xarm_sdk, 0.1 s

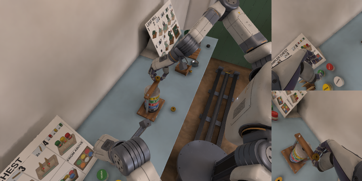R 497 -11 1059, -1 1 -100, 92 39 0, 20, tips 15 31 123, 21 66 125, 4 66 125, -13 63 121, -28 64 109. L 489 403 1067, 0 0 -100, -100 5 0, 41, tips 15 -19 124, 21 -74 125, 4 -75 125, -13 -75 122, -28 -77 110. Base. Camera 311 505 1657, 33 -52 -79, -87 -50 -3
right.set_servo_cartesian([497.2, -10.6, 1058.7, -179.7, -0.4, 112.7])
right.set_gripper_position(176)
right.move_thumb(15.2, 31.1, 123.4)
right.move_index(20.9, 65.8, 125.2)
right.move_middle(3.8, 66.2, 124.9)
right.move_ring(-12.8, 62.5, 121.5)
right.move_little(-27.8, 64.0, 109.3)
left.set_servo_cartesian([489.2, 403.3, 1067.3, 179.9, 0.1, -92.7])
left.set_gripper_position(359)
left.move_thumb(14.9, -18.9, 124.2)
left.move_index(21.1, -74.4, 125.2)
left.move_middle(3.8, -74.6, 125.4)
left.move_ring(-13.0, -75.2, 121.7)
left.move_little(-27.9, -76.6, 109.6)
base.move(0.0, 0.0, 0.0)

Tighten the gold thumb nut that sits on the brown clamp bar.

right.set_servo_cartesian([500.5, -9.2, 1058.7, -179.7, 0.1, 84.2])
right.set_gripper_position(40)
right.move_thumb(17.8, 50.9, 116.5)
right.move_index(20.8, 52.3, 120.7)
right.move_middle(4.7, 58.3, 122.5)
right.move_ring(-12.8, 60.5, 121.5)
right.move_little(-27.8, 62.0, 109.3)
left.set_servo_cartesian([489.7, 403.7, 1066.9, 179.9, 0.1, -92.7])
left.set_gripper_position(358)
left.move_thumb(14.9, -18.6, 124.1)
left.move_index(21.2, -74.3, 125.2)
left.move_middle(3.9, -75.0, 125.3)
left.move_ring(-12.9, -75.3, 121.6)
left.move_little(-28.2, -76.8, 109.5)
base.move(0.0, -0.1, 0.0)
